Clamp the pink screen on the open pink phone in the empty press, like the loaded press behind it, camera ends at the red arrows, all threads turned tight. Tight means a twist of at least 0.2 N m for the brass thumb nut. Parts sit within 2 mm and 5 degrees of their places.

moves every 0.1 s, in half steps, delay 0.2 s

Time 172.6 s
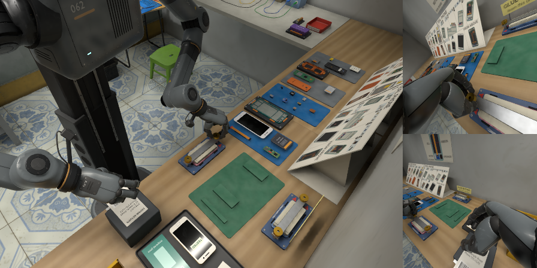C548 R449649347528582550587500451034t517521623i526572624m506572625r487540567e340563332 L514685420503600500401503488018t517469623i525435624m506435624r487460564e494616505

L500498500500498500500r500500497
Lt504470488r500500497
L500498500500524500500
L498498501500568500500r500499498
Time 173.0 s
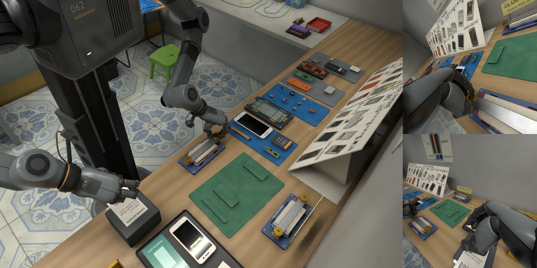C548 R450649347528582550587500451034t517521623i526572624m506572625r487540567e340563332 L514685420503600500401503487017t517469623i525436624m506435624r487460560e494616505

L498498501500600500500e553412556
L501498502500610500500
L501498502498612501500i499516495m500515494r500499498
L500498500498612501500e542408522
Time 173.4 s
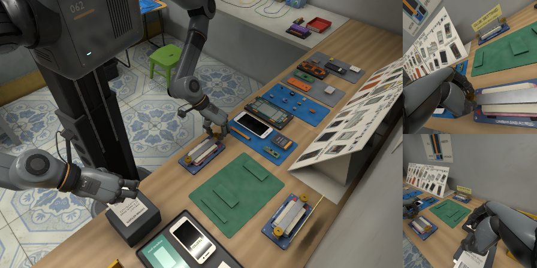C548 R449649347528582550587500451034t517521623i526572624m506572625r487540567e340564332 L514686421504600499408504538017t516469623i525436624m506435624r487459558e500606512

L500500500500612500500
L500500500501612502500
L500500500499612503500
L499500498498612504500
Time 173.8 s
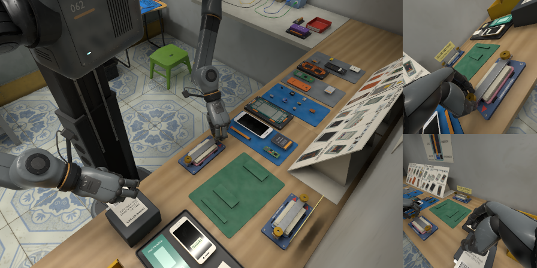C548 R449649347528582550587500451034t517521623i526572624m506572625r487540567e340563332 L514686421502600497464503593017t516469623i525436624m506435624r487458556e509587517

L499500498499610503500e562458421
L499500498501612502500
L499500498501612502500
L499500498501612502500
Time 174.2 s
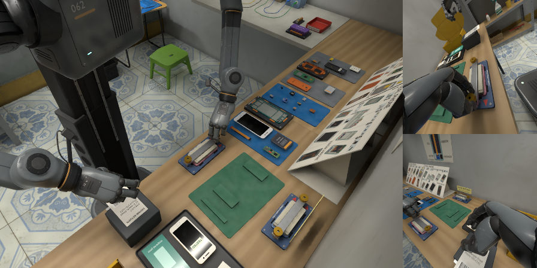C548 R450649347528582550587500451034t517521623i526572624m506572625r487540567e340564332 L514686422499600496543504590017t516470623i525437624m506436624r487458556e521576506

L498500497503612501500
L498500497503612501500
L496500498503612501500
L496500498503612501500
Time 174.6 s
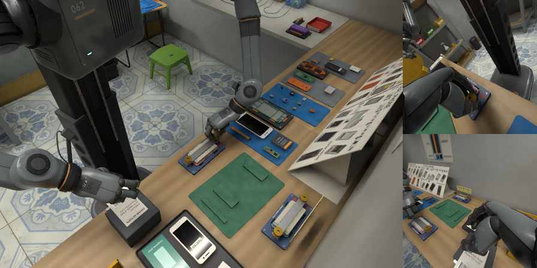C548 R450649347528582550587500451034t517521623i526572624m506572625r487540567e340563332 L515685422497600498595503530017t516470623i525437624m506436624r487458556e529575487

L496500498503614501500
L496500498503612501500e493492398
L494500499503612501500
L494500499503612501500
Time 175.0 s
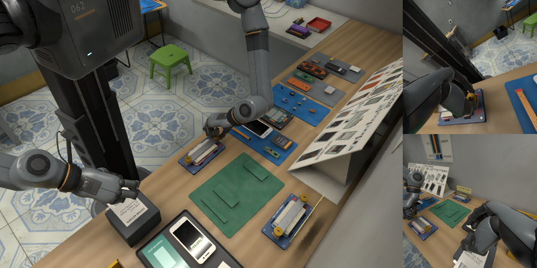C548 R450649347528582550587500451034t517521623i526572624m506572625r487540567e340563332 L515686421497600501587503451017t517470623i525437624m506436624r487458556e531576466

L494500499501612502500
L494500499500612500500
L494500502502612499500e479468430
L494500502502612499500e482472445
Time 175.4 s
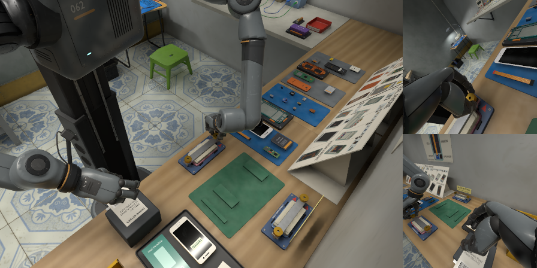C548 R450649347528582550587500451034t517521623i526572624m506572625r487540567e340563332 L515686421499600503524503403017t517470623i525436624m506436624r487458556e528572448

L496500501503588501500e489488473
L497500502503544501500
L497500502500512500500
hold
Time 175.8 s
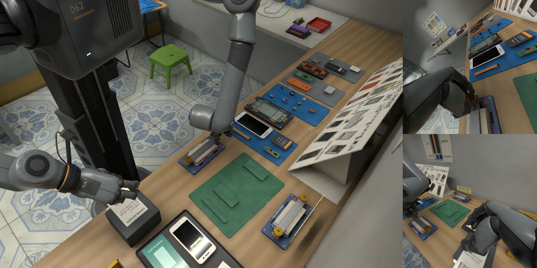C548 R449649347528582550587500451034t517521623i526572624m506572625r487540567e340563332 L515686421501600503457504410017t517470623i525436625m506436624r487458556e525567438

hold
Lt501483495i499508498m500507498
Lt500501500i500501500m500501500
Li500499500m500499500
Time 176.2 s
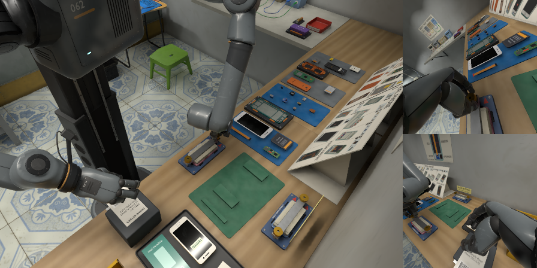C548 R450649347528582550587500451034t517521623i526572624m506572625r487540567e340563332 L515686421502600503455503411017t517470623i525436625m506436624r487458556e525567438

Lt500501500i500499500m500499500
L498500501t500501500i500498500m500498500
Lt500502500i500497500m500497500
Lt499505500i501494500m500495500r500501504
Li500496500r500502506
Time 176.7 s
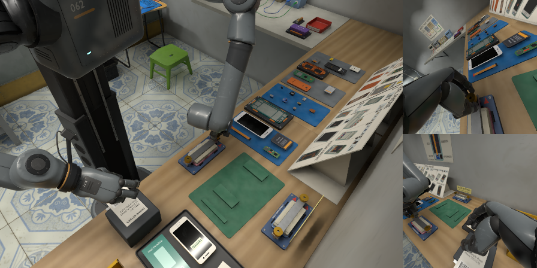C548 R450649347528582550587500451034t517521623i526572624m506572625r487540567e340563332 L515686421501600503455503411022t518473624i525434625m506434625r487458556e525567438

Lm500498500r500502506
Lt500501500r500500506
L500498500
Lr500500503
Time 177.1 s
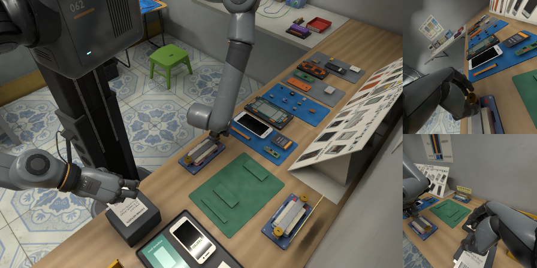C548 R449649347528582550587500451034t517521623i526572624m506572625r487540567e340563332 L514686421501600503455503411032t517477624i526429625m506429625r487460562e525567438

hold
Lr500500501
L500500500500476500500
L500498500500432500500
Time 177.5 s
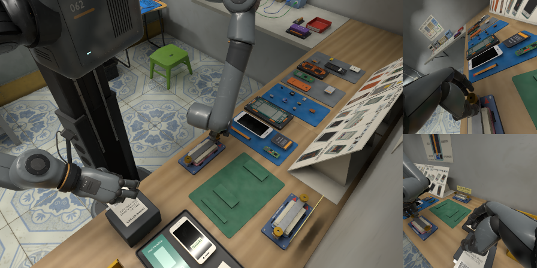C548 R449649347528582550587500451034t517521623i526572624m506572625r487540567e340563332 L514685421501600503455503411032t517478624i526429625m506429625r487460566e525567438

L501498502500400500500
L502500503500392500500
L502500503500390500500
L501500502500390500500
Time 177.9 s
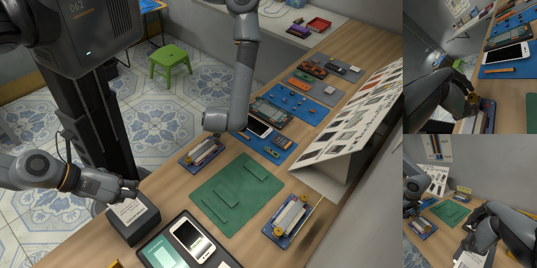C548 R449649347528582550587500451034t517521623i526572624m506572625r487540567e340563332 L514685421500600504506504400032t517478624i526429625m506429625r487460567e527571444

L501500502498388501500
L499500503498388501500e511510584
L499500503498390501500
L498500501500390500500
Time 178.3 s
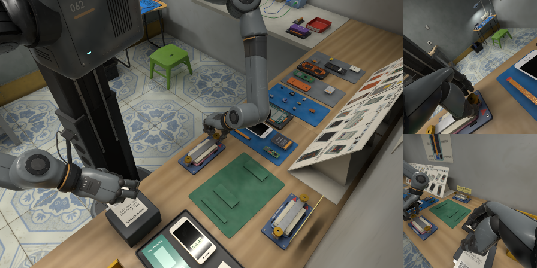C548 R449649347528582550587500451034t517521623i526572624m506572625r487540567e340563332 L514685421497600503577504436032t517478624i526429625m506429625r487460567e530576458

L498500501500388500500
L498500501497390499500
L499500503497390499500
L498500501497390499500
